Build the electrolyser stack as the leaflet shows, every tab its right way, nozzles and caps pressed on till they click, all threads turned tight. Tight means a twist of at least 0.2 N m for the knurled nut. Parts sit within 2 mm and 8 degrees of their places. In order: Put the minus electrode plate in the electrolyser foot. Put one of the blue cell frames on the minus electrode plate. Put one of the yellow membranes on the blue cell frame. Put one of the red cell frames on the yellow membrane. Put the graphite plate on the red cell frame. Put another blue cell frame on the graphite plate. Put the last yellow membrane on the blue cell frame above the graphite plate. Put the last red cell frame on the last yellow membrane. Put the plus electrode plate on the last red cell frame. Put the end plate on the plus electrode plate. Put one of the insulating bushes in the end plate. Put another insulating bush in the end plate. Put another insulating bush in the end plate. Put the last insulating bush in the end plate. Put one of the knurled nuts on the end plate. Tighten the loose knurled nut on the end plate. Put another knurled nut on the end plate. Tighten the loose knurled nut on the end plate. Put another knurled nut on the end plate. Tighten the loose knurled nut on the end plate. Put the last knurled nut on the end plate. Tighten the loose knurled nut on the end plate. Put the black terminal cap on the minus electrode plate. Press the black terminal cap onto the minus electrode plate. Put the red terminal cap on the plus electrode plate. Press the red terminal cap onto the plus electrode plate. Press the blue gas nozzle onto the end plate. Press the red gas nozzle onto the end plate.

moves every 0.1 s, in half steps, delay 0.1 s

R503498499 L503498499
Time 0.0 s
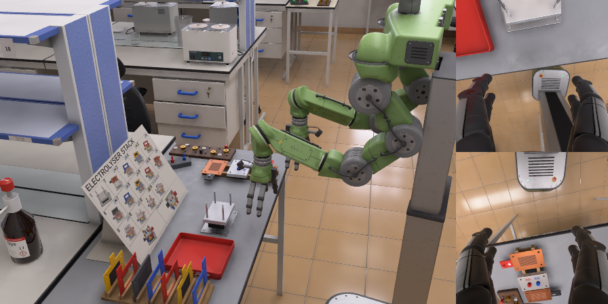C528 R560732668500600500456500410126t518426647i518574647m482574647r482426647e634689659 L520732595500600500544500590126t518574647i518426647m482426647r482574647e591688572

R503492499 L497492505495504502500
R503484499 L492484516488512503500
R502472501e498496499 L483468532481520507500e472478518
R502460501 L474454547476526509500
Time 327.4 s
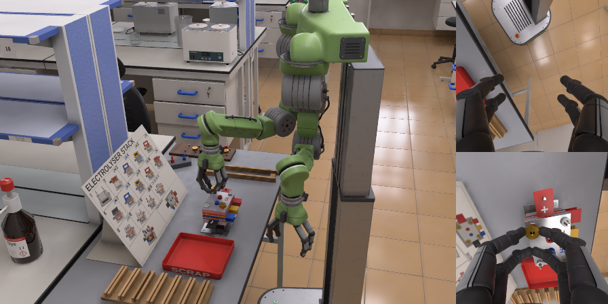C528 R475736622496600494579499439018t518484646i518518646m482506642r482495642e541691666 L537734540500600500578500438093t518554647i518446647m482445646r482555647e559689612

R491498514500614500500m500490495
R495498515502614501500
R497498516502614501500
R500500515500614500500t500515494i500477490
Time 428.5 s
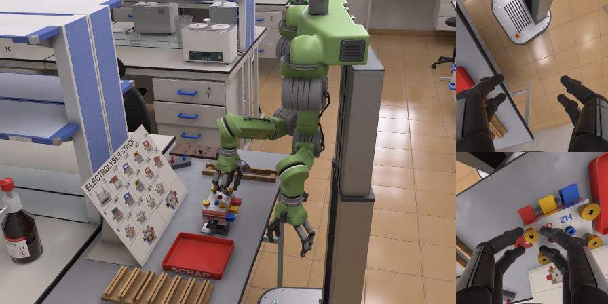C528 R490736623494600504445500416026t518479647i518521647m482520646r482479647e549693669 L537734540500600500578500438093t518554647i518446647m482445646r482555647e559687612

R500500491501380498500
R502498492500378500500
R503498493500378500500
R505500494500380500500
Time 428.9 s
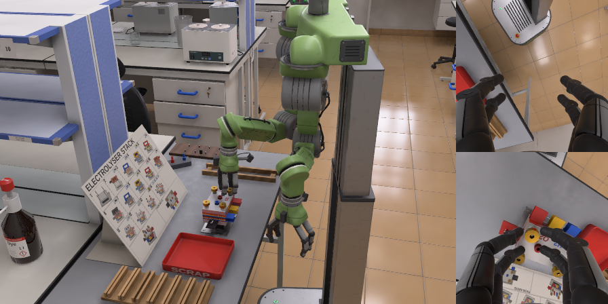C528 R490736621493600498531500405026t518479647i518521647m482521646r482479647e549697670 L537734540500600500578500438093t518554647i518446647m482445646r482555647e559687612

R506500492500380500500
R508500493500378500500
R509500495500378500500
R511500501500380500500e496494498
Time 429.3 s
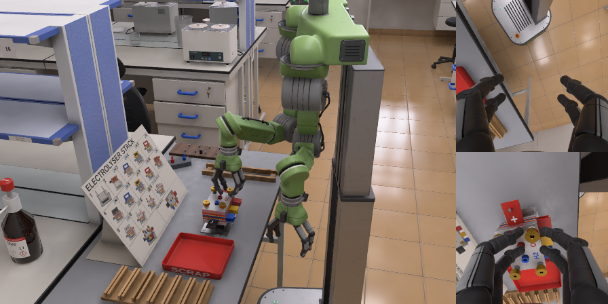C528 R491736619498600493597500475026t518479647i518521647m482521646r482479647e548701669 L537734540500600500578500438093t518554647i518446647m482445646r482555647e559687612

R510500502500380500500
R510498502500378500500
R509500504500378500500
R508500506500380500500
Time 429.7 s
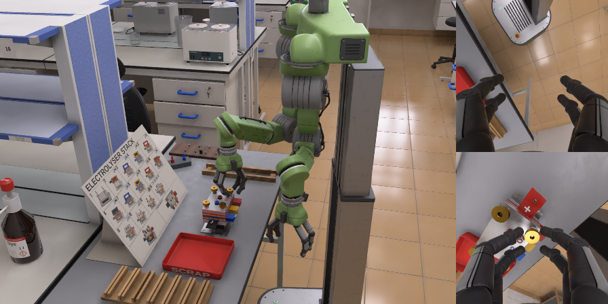C528 R493736619503600494586500551026t518479647i518521647m482521646r482479647e548700669 L538734540500600500578500438093t518554647i518446647m482445646r482555647e559686612

R509500509500380500500
R514498509500380500500
R517498510500388500500
R514498509500428500500
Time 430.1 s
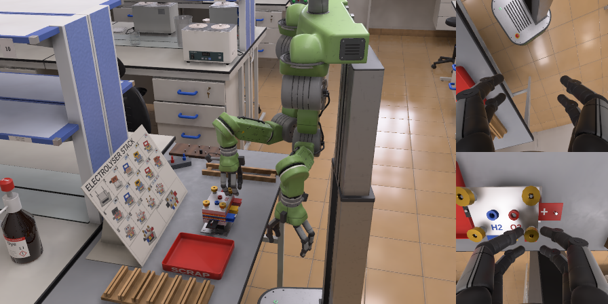C528 R496736621507600499506500600026t518479647i518521647m482521646r482479647e548698668 L537734540500600500578500438093t518554647i518446647m482445646r482555647e559686612

R505500504502472501500
R500500500
hold
Rt500504500i500497500m500498500r500503500
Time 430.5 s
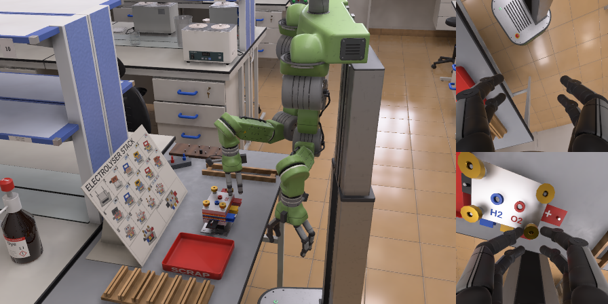C528 R496736622507600501494499600026t518479647i518521647m482521646r482479647e548698668 L538734540500600500578500438093t518554647i518446647m482445646r482555647e559686612

R503498499498504499500t500506500i500495500m500495500r500505500
R503498499498510499500t500506500i500495500r500505500
R501500498498518499500t500500499i500499500m500495500r500505500
R502500496500530500500t500504499i500497499m500499500r500501500
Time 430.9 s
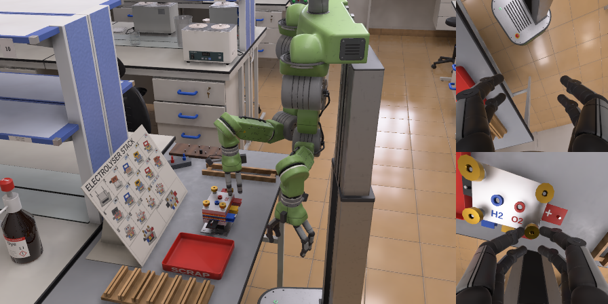C528 R497736621507600500501500600022t518482648i518519647m482516646r482484647e548698669 L537734540500600500578500438093t518554647i518446647m482445646r482555647e559686612

R500500491500562500500t500512495i500485494m500488495r500512495
R497500488500594500500t500520492i500474489m500478490r500522489
R492498488500610500500t500522490i500470486m500476487r500525487
R490498489500612500500t501520491i500473487m500485492r500515492
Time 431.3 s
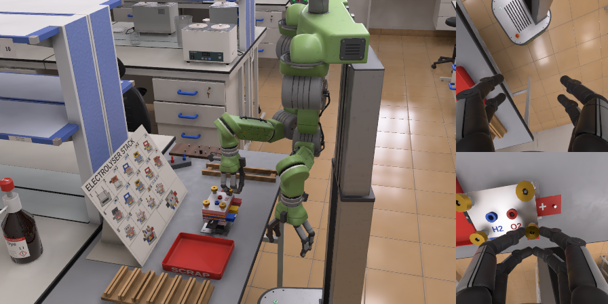C528 R496736619506600497549500587018t518484647i518518646m482506642r482495642e548697669 L537734540500600500578500438093t518554647i518446647m482445646r482555647e559686612

R489498490500614500500t501519492i500475489m500488494r500512494
R488498492500614500500t501518493i500476490m500490496r500511495e505480504 Le500502500
R486498498500614500500t500517493i500478491m500491496r500510496
R485498500500614500500t500516493m500491496r500509496
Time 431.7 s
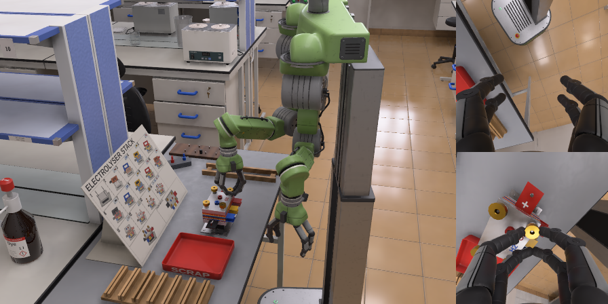C528 R493736617502600493599499512018t519484647i518518647m482506643r482495643e549692669 L537734540500600500578500438093t518554647i518446647m482445646r482555647e559687612

R486500502502614501500t500515494i500479492m500492497r500508497
R487498505502612501500t500514494i500481492m500494497r500506497
R489498510500612500500t500514495i500482493
R490500511500614500500t500513495m500495497r500505497
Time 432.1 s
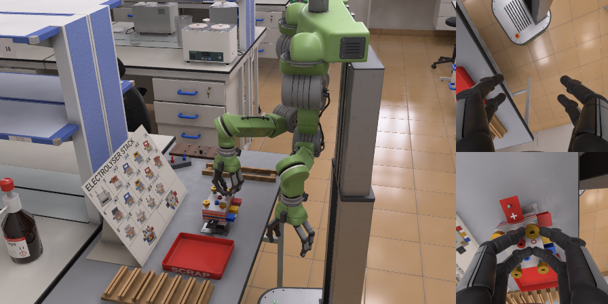C528 R490736618497600494582500443018t518484647i518518647m482506643r482495643e549690670 L537734540500600500578500438093t518554647i518446647m482445646r482555647e559687612

R491500514500614500500i500483494m500495498r500505498
R495500515500614500500m500496498r500504498
R500498515500614500500
R501498516502614501500t500512495
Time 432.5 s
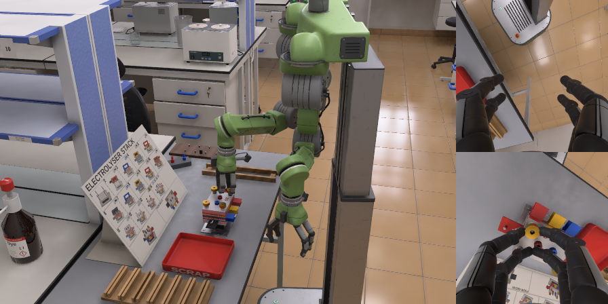C528 R488736621494600499512499401019t518484647i518518647m482507643r482494643e550686670 L538734540500600500578500438093t518554647i518446647m482445646r482555647e559687612

R504500515502614501500e502488501
R507500514500614500500e500492500 Le500502500
R510500511500614500500
R513500510500614500500e500490500
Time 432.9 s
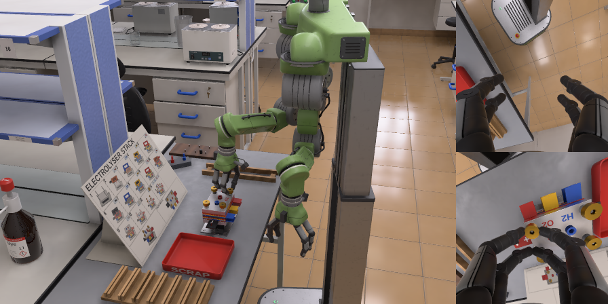C528 R489737625496600505427500432019t518483647i518518647m482507643r482494643e551682671 L538734540500600500578500438093t518554647i518446647m482445646r482555647e559687612

R515500507500614500500e500498500
R515500505500616500500e500500500
R517500501500616500500e498496499 Le500502500
R516500499500614500500t500514495i500483493m500494498r500505498e498498499
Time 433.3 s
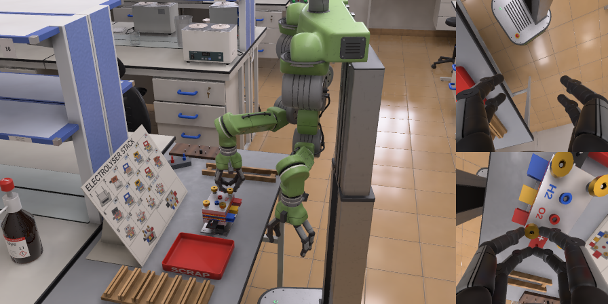C528 R492737626500600507400500499019t518483647i518518647m482507643r482494643e551682671 L538734540500600500578500438093t518554647i518446647m482445646r482555647e559687612

R516500494501614498500e498502499
R513500491501614498500e498498499
R511500490500614500500e498498499
R510500489500606500500
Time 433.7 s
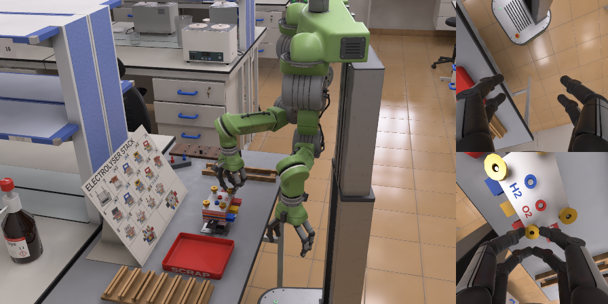C528 R495737624506600505432500573019t518483647i518518647m482506643r482494643e551682671 L538734540500600500578500438093t518554647i518446647m482445646r482555647e559687612

R506500492500568500500t501513495i500484494m500496498r500504498
R502500496500526500500
Ri500485494m500497498
Rt500512495
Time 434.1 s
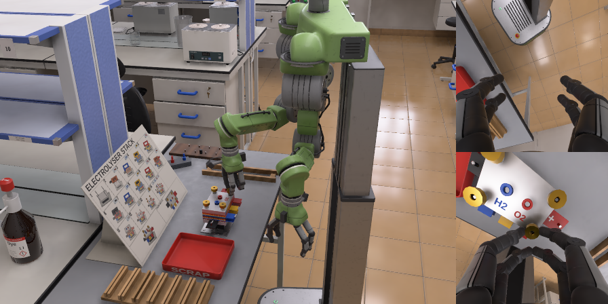C528 R496737623507600502467500594019t518483647i518518647m482507643r482494643e551680671 L538734540500600500578500438093t518554647i518446647m482445646r482555647e559687612

Rt500509497i500488496m500498499r500503499
R499500502500494500500t500503499i500496499m500499500r500501500
R498500504500488500500t500499500i500501500m500500501r500499500
R498500504500476500500t500499500m500501500r500498500
R497500505500460500500t500498500i500502500m500502500r500498500
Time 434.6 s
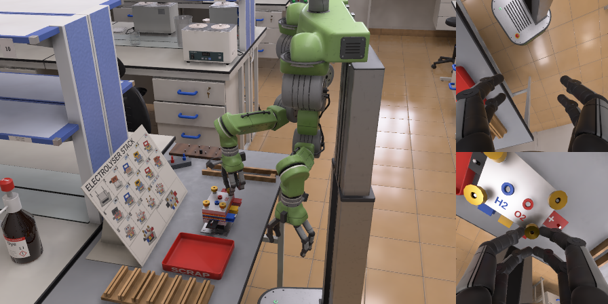C528 R496737623507600502461500592022t518481647i518519647m482508644r482493643e551680671 L538734540500600500578500438093t518554647i518446647m482445646r482555647e559687612

R491500505500428500500t500498500i500502500m500503500r500497500
R484500501500396500500t500496500i500504500m500504500r500496500e489522490
R485500500500382500500i500503499m500504500r500496500e491530491 Le499490502
R488500501500380500500t500499500i500500499m500507502r500492502e495532496 Le501484503
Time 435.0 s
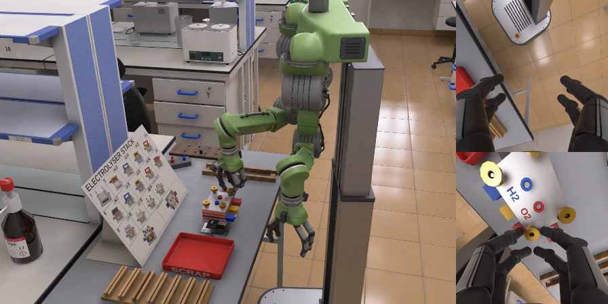C528 R494737624505600505422501563026t518479647i518521647m482510644r482491643e550683670 L538734540500600500578500438093t518554647i518446647m482445646r482555647e559688612

R491498500499380502500t500501500i500498500m500507503r500492503
R491500500500378500500t500501499m500507502r500493502
R492498498500378500500t500501499m500505501r500495501
R493500497500378500500r500497501
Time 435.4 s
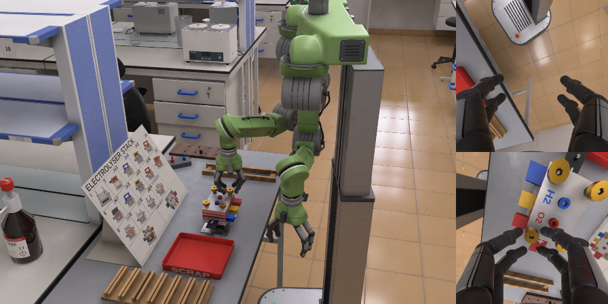C528 R491737624498600506405500468027t518478647i518521647m482518646r482482646e549690669 L538734540500600500578500438093t518554647i518446647m482445646r482555647e559686612

R494500493500378500500
R494500493500380500500e500530500 Le500498500
R497500492500380500500e500530500 Le500496500
R500500491500378500500e500514500 Le500506500
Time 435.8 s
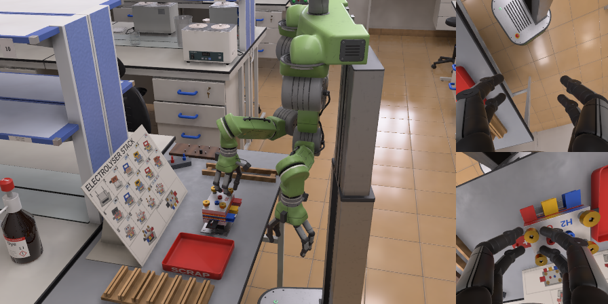C528 R490737622494600502465500406026t518479647i518521647m482521646r482479647e549696669 L537734540500600500578500438093t518554647i518446647m482445646r482555647e559685612

R502500490500378500500
R503500493500378500500
R505498494500380500500
R507498494500380500500
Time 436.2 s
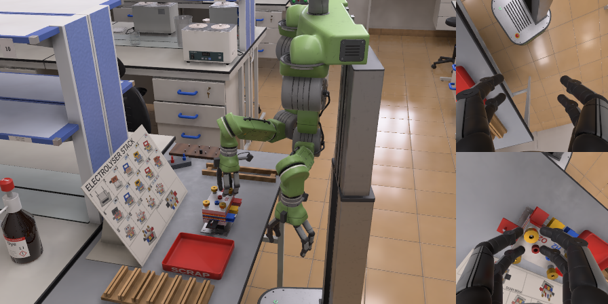C528 R490737620494600497541500409026t518479647i518521647m482521646r482479647e549698670 L537734540500600500578500438093t518554647i518446647m482445646r482555647e559686612

R507500494498378499500
R509500495498378499500
R510500498500378500500
R511500501499380502500e495494497
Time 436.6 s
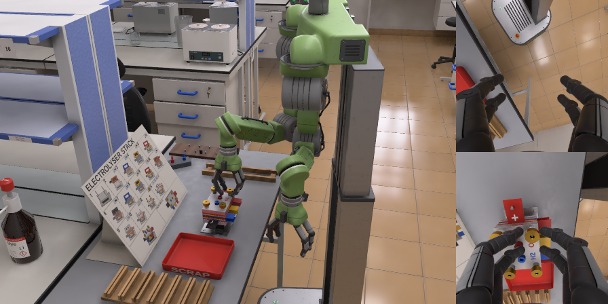C528 R492737619500600493599499486026t518479647i518521647m482521646r482479647e548700669 L537734540500600500578500438093t518554647i518446647m482445646r482555647e559686612

R510500502500380500500
R511498505500380500500
R510500507500378500500
R507498508499378502500
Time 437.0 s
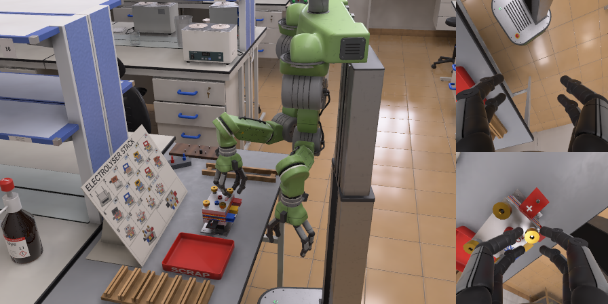C528 R494737620505600495573500568026t518479647i518521647m482521646r482479647e547700668 L537734540500600500578500438093t518554647i518446647m482445646r482555647e559686612

R513500510500380500500
R515498509500388500500
R513498506500428500500
hold
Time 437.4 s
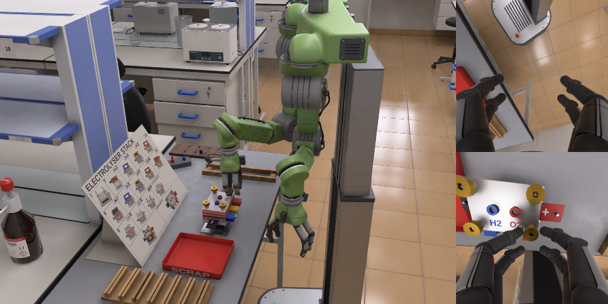C528 R496737621507600500506500600026t518479647i518521647m482521646r482479647e548698668 L537734540500600500578500438093t518554647i518446647m482445646r482555647e559686612

R502500501500496500500
hold
hold
R500498500500504500500t500503500i500497500m500498501r500503500
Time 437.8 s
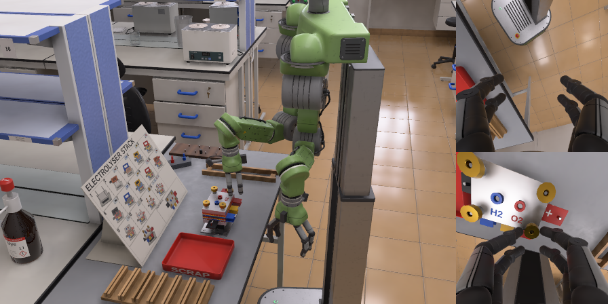C528 R497737622507600501494500600026t518479647i518521647m482521646r482479647e548698668 L537734540500600500578500438093t518554647i518446647m482445646r482555647e559686612

R500498500500508500500t500505500i500495500m500496501r500505500
R500498500500516500500i500495500m500496500r500505500
R500500496500530500500t500499500i500499500m500494500r500505500
R500500491500562500500t500506498i500492497m500492497r500507498
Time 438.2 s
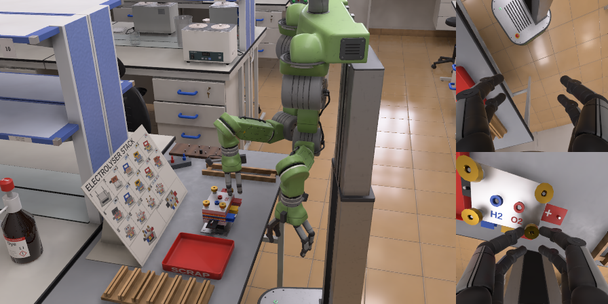C528 R496736621507600500503500600022t518481647i518519647m482517647r482484647e548697668 L537734540500600500578500438093t518554647i518446647m482445646r482555647e559686612

R497500488500594500500t500515494i500478491m500481492r500518492
R493500486499610502500t500523490i500468484m500473485r500527485
R491498487499614502500i500469484r500522487
R489498490500614500500i500469485m500483491r500517491
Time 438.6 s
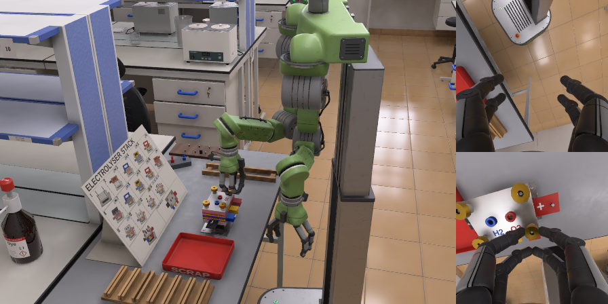C528 R495737619505600495566500576018t518484646i518518647m482505642r482495642e548696669 L537734540500600500578500438093t518554647i518446647m482445646r482555647e559686612

R486498491500614500500t500519491i500471486m500485492r500516492
R485498495500614500500t500518492i500472487m500486493r500514493
R486498498499612502500i500473488m500487494
R484498501499612502500t500517493r500513493
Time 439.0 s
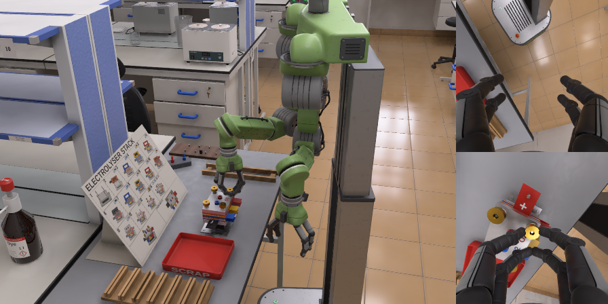C528 R493737617501600493599499512018t518484646i518518647m482505642r482495642e549693669 L537734540500600500578500438093t518554647i518446647m482445646r482555647e559686612

R485498504500614500500i500474489m500487494r500513494
R485498509500614500500r500512494
R487500509500614500500
R490500513500612500500t500515493i500475489m500489494r500512494
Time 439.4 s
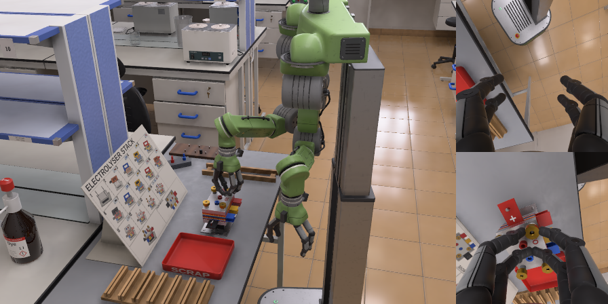C528 R489737618496600495575500434018t518484646i518518647m482505643r482494643e550690670 L538734540500600500578500438093t518554647i518446647m482445646r482555647e559686612

R493498515500612500500t500515494i500476490m500490495r500511495
R497500516500614500500r500510495
R499500517500614500500t500515494i500477490
R501500516500614500500
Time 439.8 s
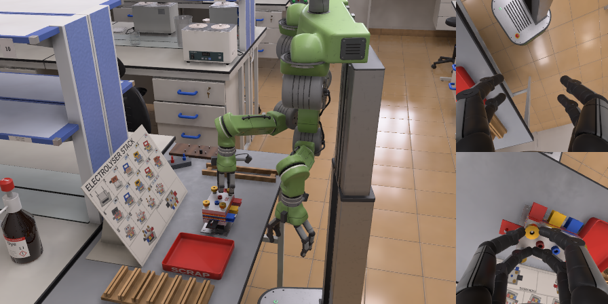C528 R488737621493600499502499400018t518483646i518518647m482505643r482494643e550687670 L538734540500600500578500438093t518554647i518446647m482445646r482555647e559686612

R506500516502614501500t500514494i500478491m500491496r500509496
R509500513502614501500
R510500511500614500500i500479491m500492496e500490500
R513500510499614497500e498500499
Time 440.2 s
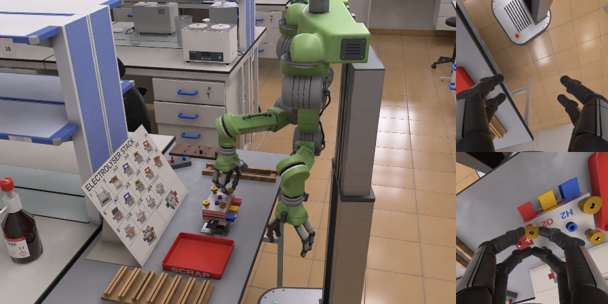C528 R489737624495600505427500432018t518483647i518517647m482506643r482494643e551682671 L538734540500600500578500438093t518554647i518446647m482445646r482555647e559686612

R515500507501614498500e498504499
R516500503500614500500e498500499
R515500500500614500500e500500500
R515500496500614500500e498500499
